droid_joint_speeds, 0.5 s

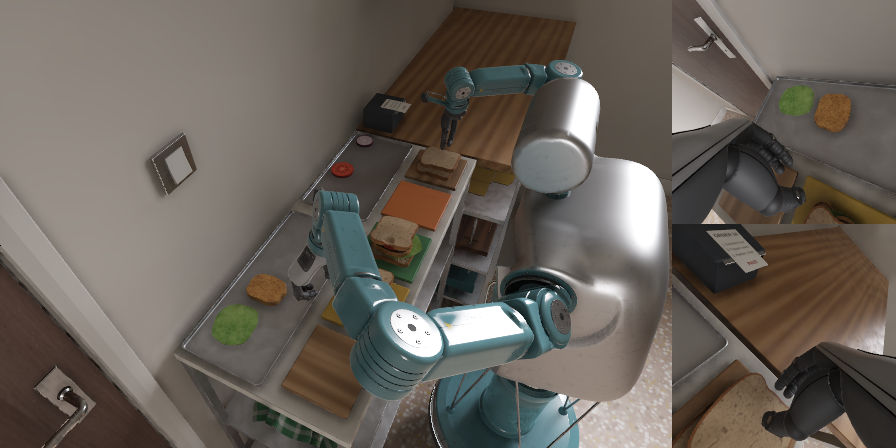R joints 146 81 -125 120 -97 103 -57, 423 -425 66, 0 32 -95, 4 -94 -32, 29, tips 16 24 124, 21 68 125, 4 69 125. L joints 147 50 -121 112 99 -86 115, 501 254 134, -10 -35 -93, -50 -79 36, 30, tips 15 -24 125, 21 -69 125, 4 -70 126. Torso joints 194. Base. Camera 198 718 864, 34 -62 -71, -90 -44 -4

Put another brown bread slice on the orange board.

[-0.04, 0.16, 0.02, -0.23, 0.18, -0.15, -0.23, 0.72, -0.002, 0.002, 0.001, -0.001, 0.002, 0.000, 0.000, -0.001, 0.001, -0.09, 0.23, 0.10, -0.12, -0.18, -0.01, -0.52, 0.69, 0.000, 0.000, 0.000, 0.000, 0.000, 0.000, 0.000, 0.000, 0.000, -0.001, 0.000, 0.000, 0.000]
